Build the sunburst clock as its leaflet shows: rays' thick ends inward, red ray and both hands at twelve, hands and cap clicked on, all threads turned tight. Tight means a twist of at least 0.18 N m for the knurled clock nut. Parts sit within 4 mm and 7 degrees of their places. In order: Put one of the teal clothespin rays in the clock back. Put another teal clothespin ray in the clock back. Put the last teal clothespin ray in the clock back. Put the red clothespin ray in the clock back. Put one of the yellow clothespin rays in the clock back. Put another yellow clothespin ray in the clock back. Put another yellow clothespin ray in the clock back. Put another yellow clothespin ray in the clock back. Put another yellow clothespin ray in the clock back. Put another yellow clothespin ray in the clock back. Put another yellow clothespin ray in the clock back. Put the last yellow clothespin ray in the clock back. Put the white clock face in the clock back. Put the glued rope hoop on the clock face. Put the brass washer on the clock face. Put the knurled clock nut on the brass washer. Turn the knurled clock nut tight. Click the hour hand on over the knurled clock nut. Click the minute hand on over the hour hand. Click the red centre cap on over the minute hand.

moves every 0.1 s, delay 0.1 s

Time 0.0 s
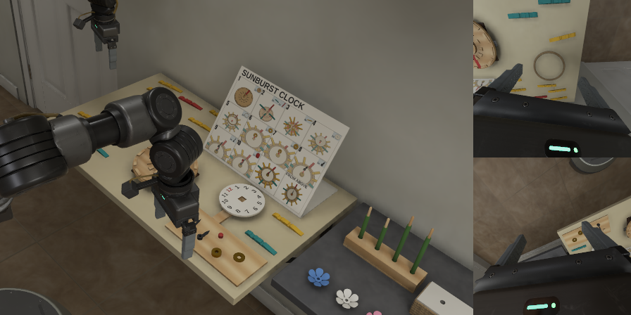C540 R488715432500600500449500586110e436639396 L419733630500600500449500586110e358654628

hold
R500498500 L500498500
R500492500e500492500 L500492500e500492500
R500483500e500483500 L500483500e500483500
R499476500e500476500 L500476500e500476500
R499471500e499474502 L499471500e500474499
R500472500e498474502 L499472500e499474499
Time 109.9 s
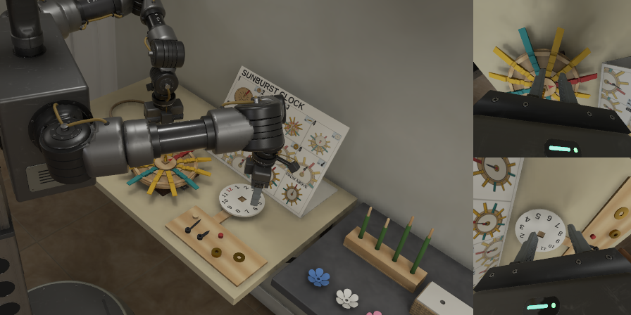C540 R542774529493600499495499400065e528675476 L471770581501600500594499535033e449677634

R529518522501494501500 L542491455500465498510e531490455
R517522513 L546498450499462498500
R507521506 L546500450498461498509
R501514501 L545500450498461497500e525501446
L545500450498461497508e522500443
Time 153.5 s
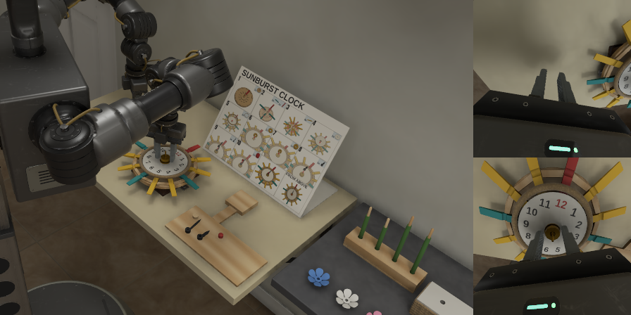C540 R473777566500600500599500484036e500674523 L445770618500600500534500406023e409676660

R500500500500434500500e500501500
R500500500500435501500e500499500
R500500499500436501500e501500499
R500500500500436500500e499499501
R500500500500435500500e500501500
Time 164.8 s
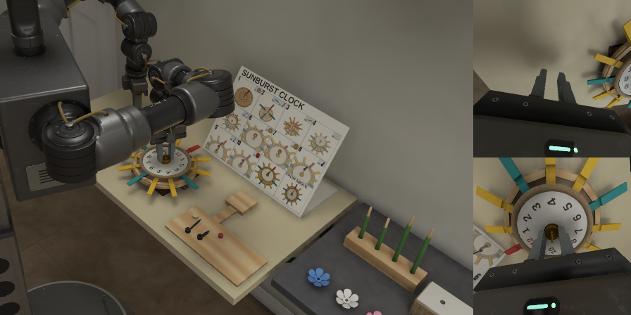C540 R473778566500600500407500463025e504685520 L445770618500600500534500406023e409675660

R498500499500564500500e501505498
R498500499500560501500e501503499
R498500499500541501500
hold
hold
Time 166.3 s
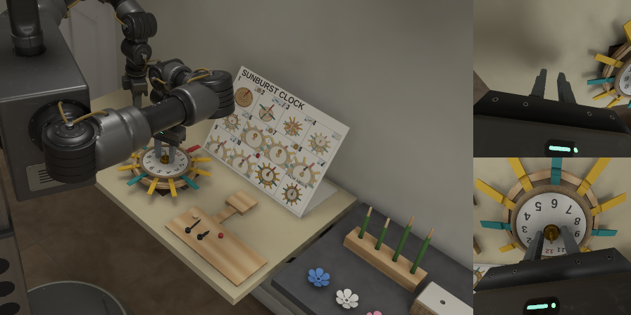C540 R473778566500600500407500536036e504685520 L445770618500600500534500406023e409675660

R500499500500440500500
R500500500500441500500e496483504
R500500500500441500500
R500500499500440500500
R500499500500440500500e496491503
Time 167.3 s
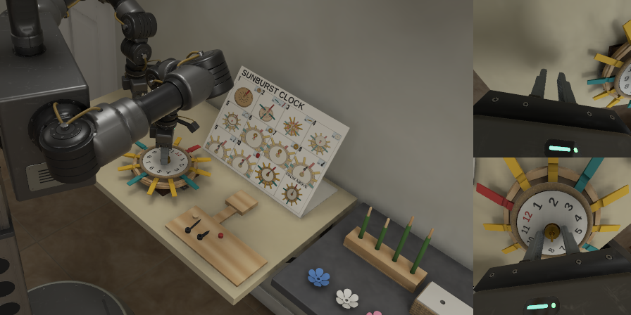C540 R473778566500600500510500401036e500674523 L445770618500600500534500406023e409675660

R500500500500441500500e500503500
R500500500500441500500e500499500
R500500499500440500500e500499500
R500500500500444500500
R500499500500463500500e500499500
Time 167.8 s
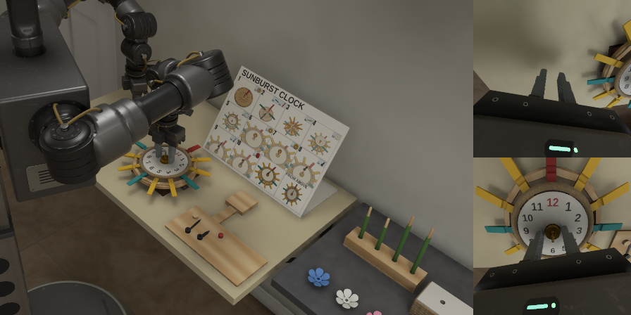C540 R473778566500600500590500456036e500675523 L445770618500600500534500406023e409676660

R500500500500484500500
hold
hold
hold
R500500500500500500481
hold
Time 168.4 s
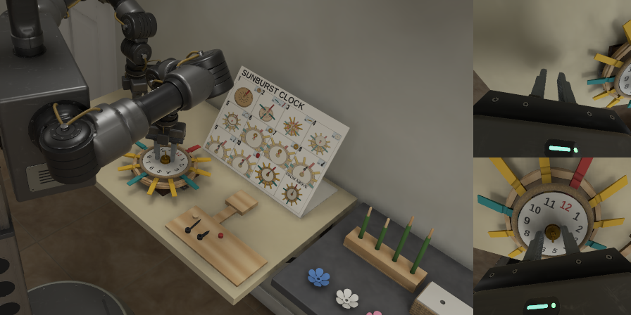C540 R473778566500600500599500488036e500674523 L445770618500600500534500406023e409675660

hold
hold
hold
hold
R499500499500513500500
R499500499500536500500
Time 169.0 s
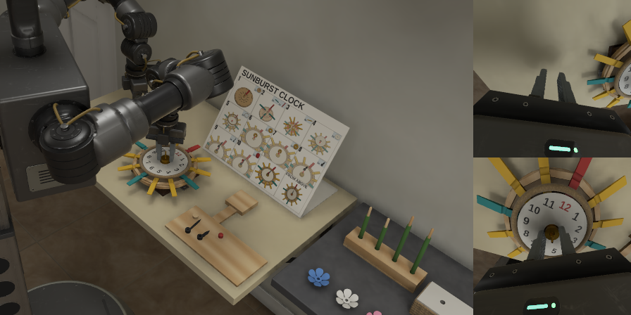C540 R473778566500600500599500488026e500674523 L445770618500600500534500406023e409675660

R500500499500554500500
R500500499500562500500
R500500499500563500500
R499500499500563500500e504515496
R499500499500563500500
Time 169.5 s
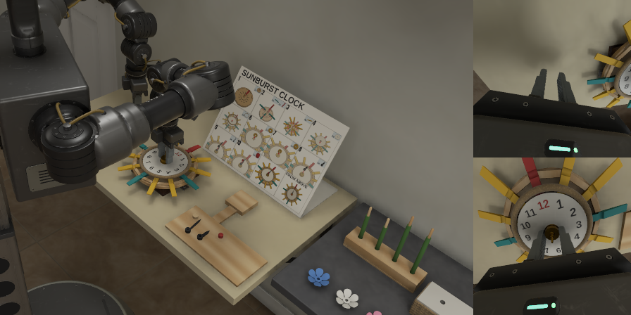C540 R473778566500600500558500419026e503681520 L445770618500600500534500406023e409675660

R499501499500563500500e501507499
R499501499500563501500e501503499
R499501499500563501500e500499501
R499501499500563500500
R499501499500563500500e500500500
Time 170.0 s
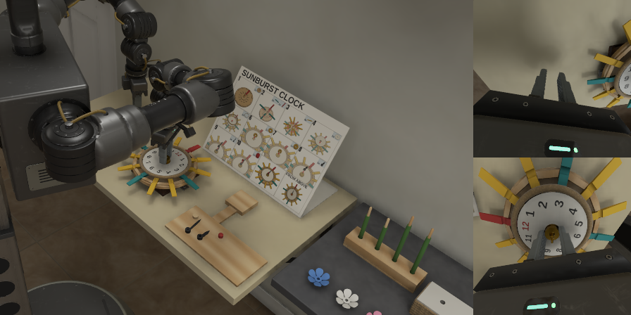C540 R473778566500600500456500410026e504684520 L445770618500600500534500406023e409675659

R500501499500563500500e500501501
R499501499500562500500e500501500
R500501499500550500500e500498499
R500501499500527500500
R500501499500509500500
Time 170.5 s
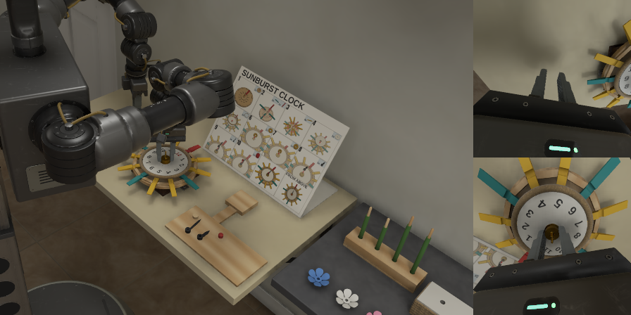C540 R473778566500600500400500491026e504685519 L445770618500600500534500406023e409676660

hold
hold
R499501499500519500500
R499501499500536500500
R499501499500531501500
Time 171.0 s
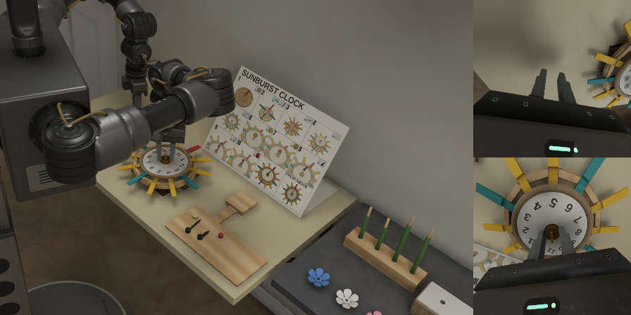C540 R473778566500600500400500506026e504685519 L445770618500600500534500406023e409676660

hold
hold
R499501500499501500500
hold
hold
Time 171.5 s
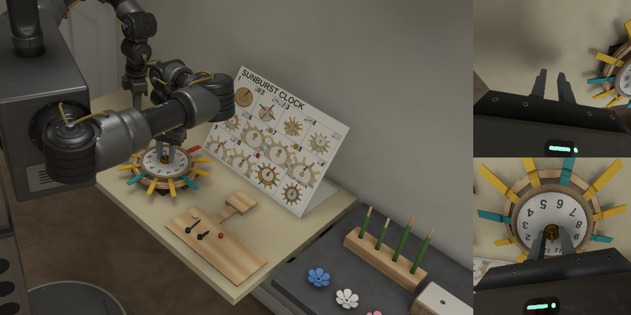C540 R473778566500600500405500533027e504687519 L445770618500600500534500406023e409676660

hold
R499501499500517500500
R499501499500532500500e501503498
R499500500500528500500
hold
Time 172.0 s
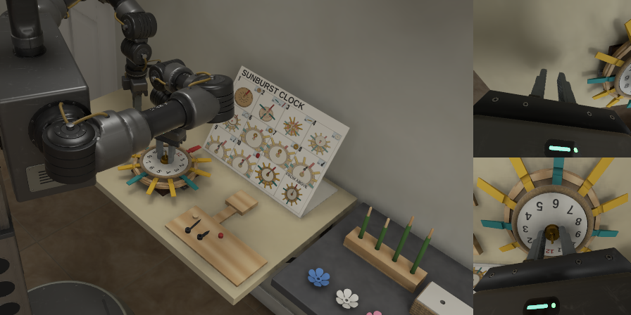C540 R473778566500600500414500552027e504688519 L445770618500600500534500406023e409676660

R500500500
hold
hold
R500500500500500500510
hold
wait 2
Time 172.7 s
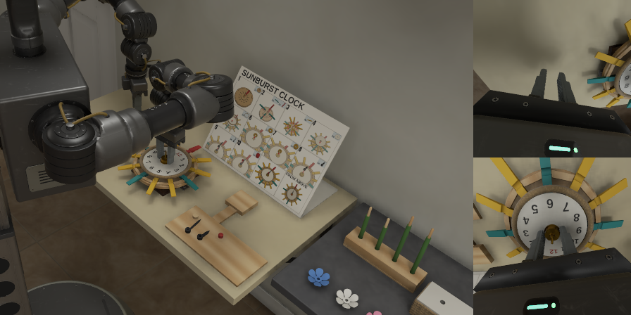C540 R473778566500600500420500560036e504688519 L445770618500600500534500406023e409676660

hold
hold
R500500500501493500500
R500500500501479500500e500492501
R500500499500467500500
R500499499500462500500
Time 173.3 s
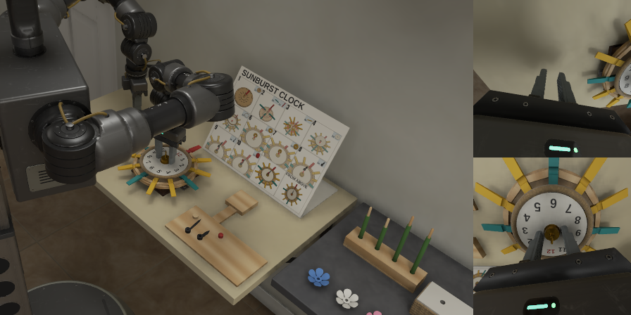C540 R473778566500600500411500545036e504687519 L445770618500600500534500406023e409675660

R499499500500469500500
R500500500500484500500
hold
R500500500
hold
R500500500500500500480
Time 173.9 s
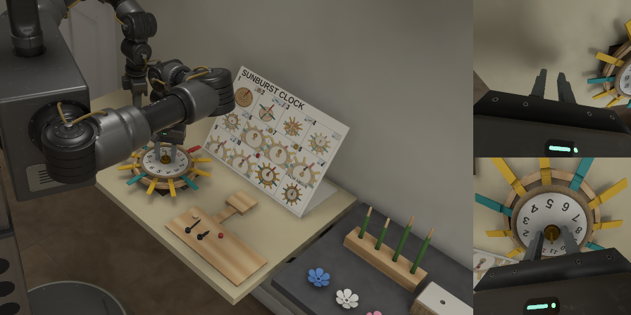C540 R473778566500600500401500513036e504684520 L445770618500600500534500406023e409675660

hold
hold
hold
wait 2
R499500500500503500500
R499500500500520500500
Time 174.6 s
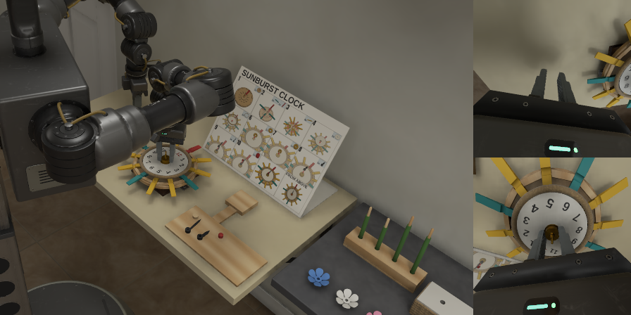C540 R473778566500600500401500512025e504684520 L445770618500600500534500406023e409675660

R500500500500535501500
R500501500500530501500
Re500500501
R500501499500504500500
hold
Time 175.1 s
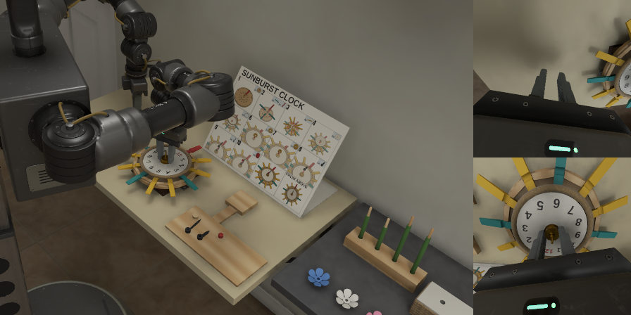C540 R473778566500600500411500545026e504687519 L445770618500600500534500406023e409675660

hold
R500500499500501500510
hold
hold
hold
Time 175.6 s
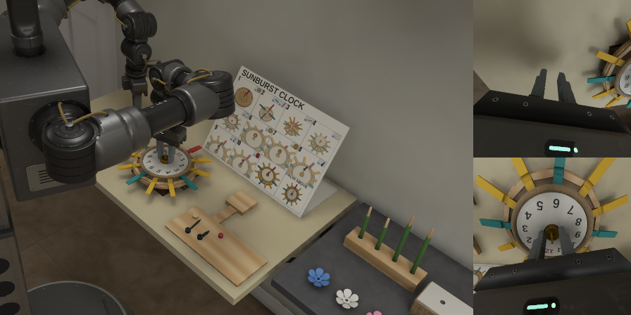C540 R473778566500600500411500545026e504686519 L445770618500600500534500406023e409675660

R500500500
hold
R500497500
R500492500
R500483499500499500500
R501475498500498500500e501471499
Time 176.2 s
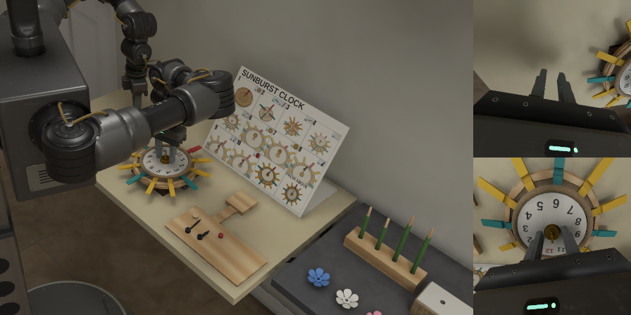C540 R473777566500600500411500546035e504685519 L445770618500600500534500406023e409675660

R505473488500490500500
R512479472500477500500
R518490458500465500497
R522499451500459500500
R522506448499456500500e525491461
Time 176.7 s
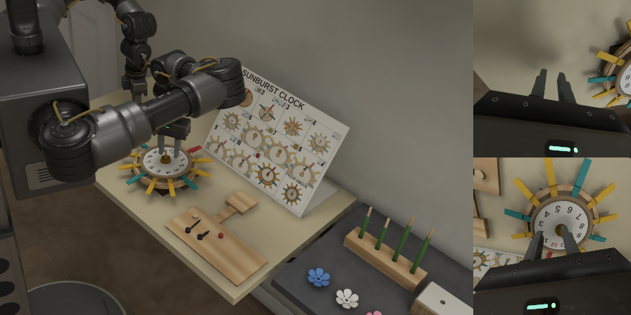C540 R477767557500600501402500520035e510673512 L445770619500600500534500406023e409675660

R522508448499456500500e524493458
R521508449499456500500e523495456
R521507448500456500500e521496454
R522507448500456500497
R522508448500456500500
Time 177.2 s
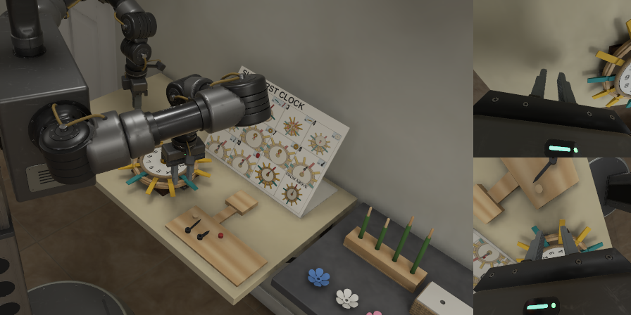C540 R489770532500600500415500447032e523670491 L445770619500600500534500406023e409675660

R521508449499456500500
R521508449499456500500
R520511453499459500500
R517517459500464500500e506510456
R512521470500474500500
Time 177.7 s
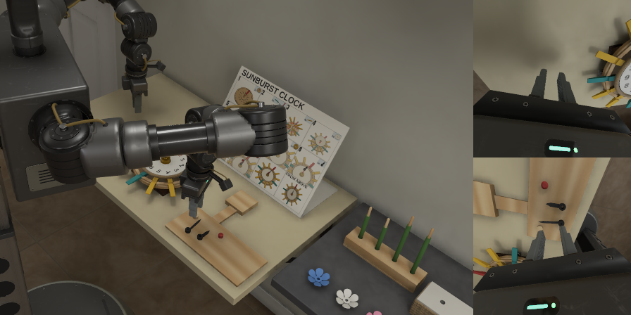C540 R500775507500600500473500404029e530672465 L445770618500600500534500406023e409675660

R507523484500486500500
R502518495
R500510500
hold
hold
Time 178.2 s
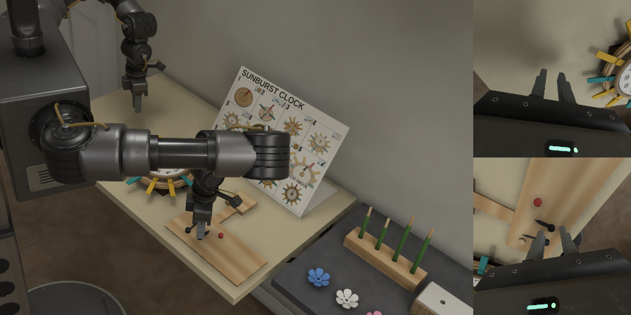C540 R503784499499600500497500400029e531679457 L445770618500600500534500406023e409675660

hold
hold
hold
R499507501500499499500
R499513501
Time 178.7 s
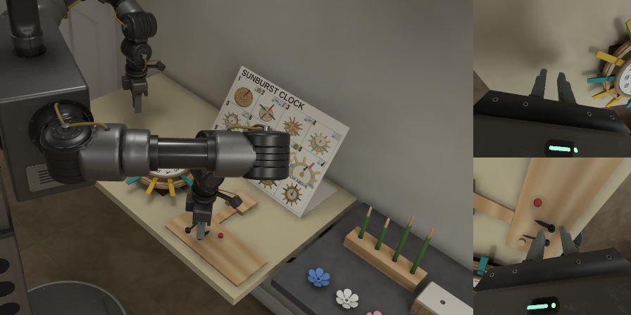C540 R503784499500600500497500400029e531679457 L445770618500600500534500406023e409675660

R499514500
R501510500
R500506500
Re500507497
R499501500
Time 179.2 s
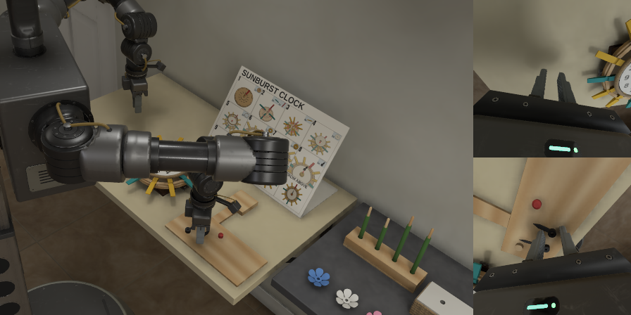C540 R503789499500600500498500400029e531683459 L445770618500600500534500406023e409675660

hold
R501500500
R500500500500500500478
hold
hold
hold
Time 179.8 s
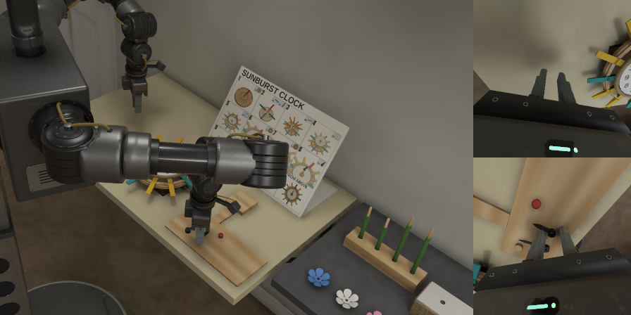C540 R503789499500600500497500400022e531685458 L445770618500600500534500406023e409675660

hold
hold
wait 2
R500486500
R499473502
R495464511
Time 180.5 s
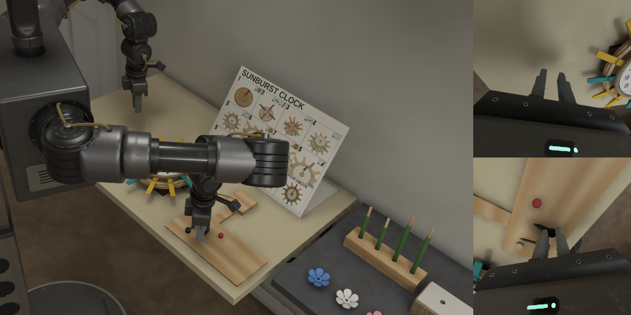C540 R503786499500600500497500400015e531684458 L445770618500600500534500406023e409676660

R490464523
R484472539500501500500e494477543
R479482552e490484558
R476490557500502500500e486491563
R475490559
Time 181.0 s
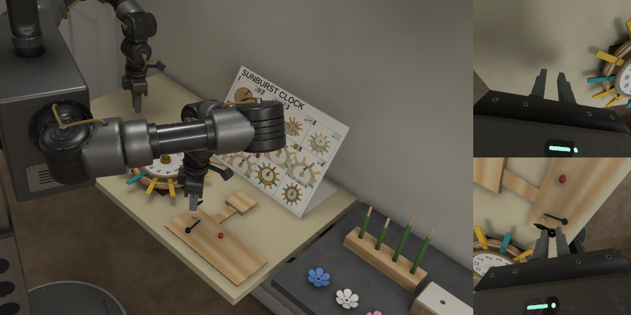C540 R496773516500600500496500400015e529672472 L445770618500600500534500406023e409676659

R474491558500502500500
R475490558
R474491559501502500500
R475491558e471497549
R476491557500501500500e468495547
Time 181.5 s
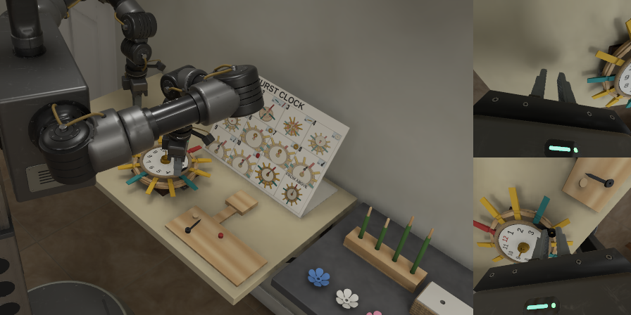C540 R483768545501600500493500400015e517670501 L445770618500600500534500406023e409676659

R477493555500501500500e468498543
R481500542e473503533
R487507529501501500500
R495507514
hold
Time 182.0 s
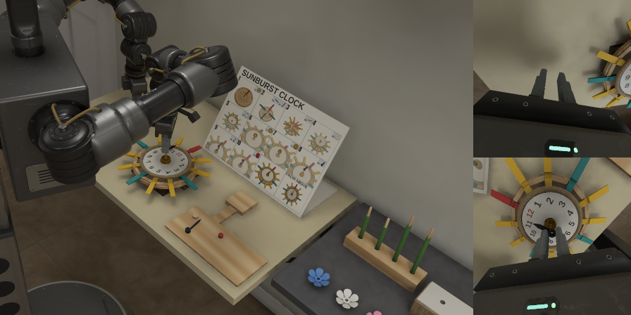C540 R473768566500600500492500400015e503670519 L445770619500600500534500406023e409676660

hold
R500500499
hold
hold
hold
